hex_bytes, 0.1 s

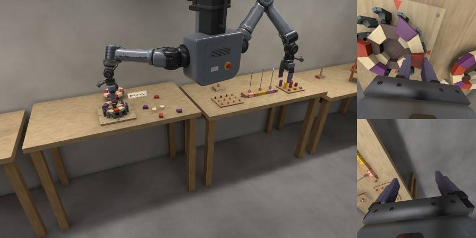R 733 674 1656, 0 100 0, 20 0 -98, 94. L -497 826 1674, 0 100 0, -35 0 94, 29. Base. Camera 1782, -1 51 86, 100 2 0

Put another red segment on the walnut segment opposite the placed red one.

80080080080080080000380380182C800800800C72800800800
